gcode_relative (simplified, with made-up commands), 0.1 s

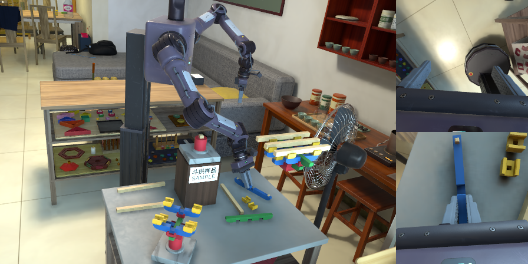R 484 -221 21, 41 -30 -86, -59 -81 0, 14. L 398 332 247, 0 0 -100, 0 -100 0, 110. Base. Camera 357 -1580 854, -8 91 -41, 99 14 10

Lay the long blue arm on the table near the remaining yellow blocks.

T1 G91 G1 X0.1 Y-0.1 Z0.1 A0.3 B0.4 C0.0 S24.8
